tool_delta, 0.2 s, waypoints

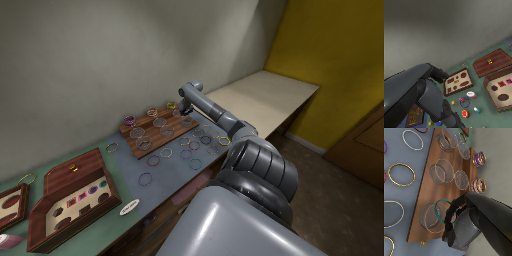R -26 518 698, 28 88 38, -94 33 -6, 0, tips 17 37 107, 24 51 108, 6 45 64, -14 43 56. L -554 247 -18, 0 100 0, 81 0 -59, 96, tips 17 13 122, 29 -106 123, 6 -107 125, -18 -107 121. Base. Head -54 43. Camera 630, 0 68 73, 100 0 0

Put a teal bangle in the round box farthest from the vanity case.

R492501515502497501500t501504498i500496498m500500500r500500500 L500501500 B500500499
